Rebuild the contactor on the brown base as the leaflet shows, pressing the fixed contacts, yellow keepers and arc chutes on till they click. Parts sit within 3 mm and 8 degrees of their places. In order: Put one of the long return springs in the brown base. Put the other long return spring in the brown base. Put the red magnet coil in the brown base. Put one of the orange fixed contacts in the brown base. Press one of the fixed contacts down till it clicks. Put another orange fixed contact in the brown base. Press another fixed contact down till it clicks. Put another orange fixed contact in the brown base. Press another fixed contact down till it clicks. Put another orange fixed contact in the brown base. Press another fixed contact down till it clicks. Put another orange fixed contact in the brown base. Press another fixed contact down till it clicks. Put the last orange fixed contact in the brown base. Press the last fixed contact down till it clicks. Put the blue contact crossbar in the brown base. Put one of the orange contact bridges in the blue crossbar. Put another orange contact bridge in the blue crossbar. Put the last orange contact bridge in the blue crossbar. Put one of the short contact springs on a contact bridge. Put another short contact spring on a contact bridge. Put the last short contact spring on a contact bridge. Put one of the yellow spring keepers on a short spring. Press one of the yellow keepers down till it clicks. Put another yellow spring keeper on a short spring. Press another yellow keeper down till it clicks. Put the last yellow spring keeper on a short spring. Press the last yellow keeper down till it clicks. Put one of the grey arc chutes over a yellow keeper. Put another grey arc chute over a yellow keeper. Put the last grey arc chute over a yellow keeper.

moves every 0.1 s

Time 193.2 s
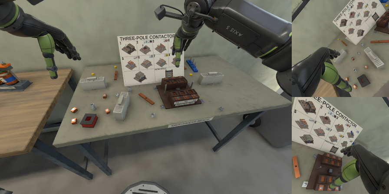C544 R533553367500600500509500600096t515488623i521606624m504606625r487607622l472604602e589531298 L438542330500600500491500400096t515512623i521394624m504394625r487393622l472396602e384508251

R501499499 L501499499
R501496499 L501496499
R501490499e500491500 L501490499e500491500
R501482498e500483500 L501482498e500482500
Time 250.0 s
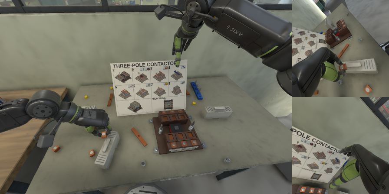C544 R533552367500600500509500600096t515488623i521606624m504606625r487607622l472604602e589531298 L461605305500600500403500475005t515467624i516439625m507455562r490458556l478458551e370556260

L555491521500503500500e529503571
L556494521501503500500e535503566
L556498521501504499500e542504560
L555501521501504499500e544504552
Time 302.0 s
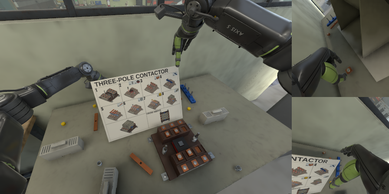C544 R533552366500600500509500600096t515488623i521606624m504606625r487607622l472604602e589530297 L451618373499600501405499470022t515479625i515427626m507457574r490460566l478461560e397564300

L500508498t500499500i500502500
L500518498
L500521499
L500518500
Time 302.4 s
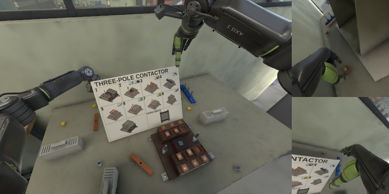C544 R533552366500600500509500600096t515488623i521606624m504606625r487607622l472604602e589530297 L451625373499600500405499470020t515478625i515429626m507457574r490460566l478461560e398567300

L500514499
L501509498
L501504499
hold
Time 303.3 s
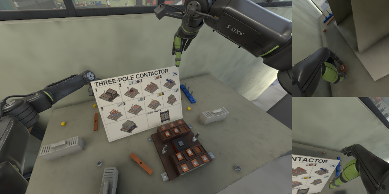C544 R533552366500600500509500600096t515488623i521606624m504606625r487607622l472604602e589530297 L451630373499600501405499470013t515474625i515434626m507457574r490460566l478461560e399570300

Lt500495500i501508500
Lt500495500i501508500
Lt500495500
Lt500496499i501506498
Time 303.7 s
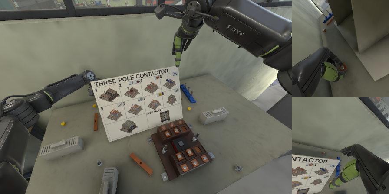C544 R533552366500600500509500600096t515488623i521606624m504606625r487607622l472604602e589530297 L451629373499600501405500470007t515470625i516440627m507457574r490460566l478461560e399570300

Lt501492497i502511496m500500498r500500498l501499498
Lt501487495i502515494m500500497r500500497
Lt502485495m500500497r500500497l501500497
Li502512496m500500497r500500497l501500498
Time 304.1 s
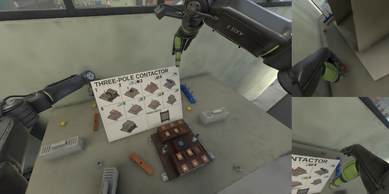C544 R533552366500600500509500600096t515488623i521606624m504606625r487607622l472604602e589530297 L451630373499600501405499470006t515470624i516442626m507457572r490460563l479460557e399570300

L501498498t502486497m500500497r500500497l501500498
Lm500500497r500500497l500500498
hold
Lt502486496i502513495m500500497r500499497l500500498
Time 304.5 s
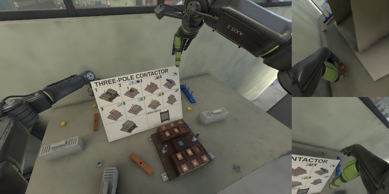C544 R533552366500600500509500600096t515488623i521606624m504606625r487607622l472604602e589530297 L451630373499600501405499470005t515469625i516441626m507457568r490460560l479461555e398570300

L500496498
L499492497t502487496m500500497r500499498l500499498
L495492492
L489495485m500499498r500499498l500499498
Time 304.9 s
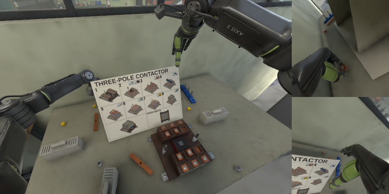C544 R533552366500600500509500600096t515488623i521606624m504606625r487607622l472604602e589530297 L450628372499600501405499470005t515469624i516442626m507456565r490459557l478460552e396569299

L482498478
L478498472500500499500e476495477
L478498471e477494476
L481499475e482496479
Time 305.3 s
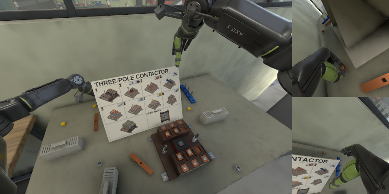C544 R533552366500600500509500600096t515488623i521606624m504606625r487607622l472604602e589530297 L441628361500600501405500469006t515470624i516442626m507455564r490458556l478459551e386567289

L487502482
L494505490
L498504496
hold
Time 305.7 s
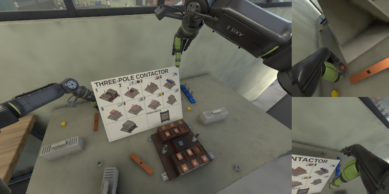C544 R533553367500600500509500600096t515488623i521606624m504606625r487607622l472604602e589530297 L437630356500600501405500470006t515470624i516442626m507455564r490458556l478459551e383567284

L501499499
hold
hold
Lt501493498i501507498r500499500
Lt499500500i500501500r500500499
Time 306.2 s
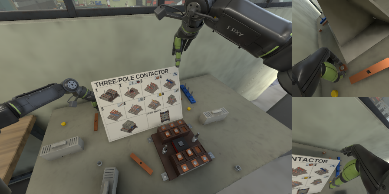C544 R533553367500600500509500600096t515488623i521606624m504606625r487607622l472604602e589530297 L437630356500600501405500470007t515470624i516441626m507455564r490458556l478459551e383567284

Lt500502500i500498500r500501500
Lt500504500i499496500r500501500
Lt501509499i500488499m500500502r500501502l500501501
Lt501509500i500487500m500501505r500501506l500501503
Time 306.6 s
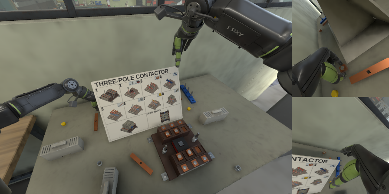C544 R533553367500600500509500600096t515488623i521606624m504606625r487607622l472604602e589530297 L437630356500600501405500470018t515477624i515433625m507456565r490459557l478460552e383567284

Lt500505500m500501504r500501505
Lt500501500i500497500m499500506l501501506
Lm499500506r499499504
Lt500499500r500500504
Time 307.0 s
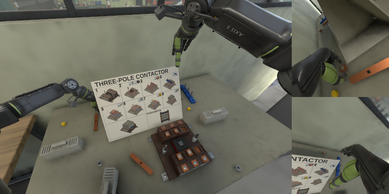C544 R533553367500600500509500600096t515488623i521606624m504606625r487607622l472604602e589530297 L437630356500600501405500470023t515480624i516427625m506457573r490460563l479461558e383567284

Lm500500502r500500503l500500502
L501498499m500500501r500500502
L500492499499500500500
L500481499498499499500
